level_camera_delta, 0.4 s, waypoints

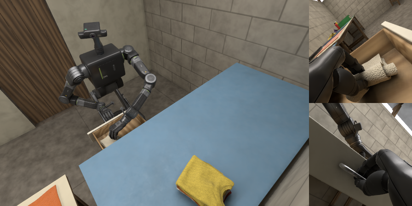R -424 1001 886, 53 47 -70, 30 -88 -36, 0, tips 14 43 123, 21 51 124, 4 48 124, -13 51 122, -29 56 110. L -390 976 709, -34 90 -26, 72 43 55, 7, tips 14 -32 125, 20 -54 126, 4 -54 128, -13 -47 122, -28 -49 109. Base. Camera 1712, -6 69 72, 100 9 0

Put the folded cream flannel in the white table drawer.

R500499500501500499501t502525488i498489495m500497498r501495498l500496499 L519510513502501497493t503479493i500512495m500508495r500500500l500500500 B500500500
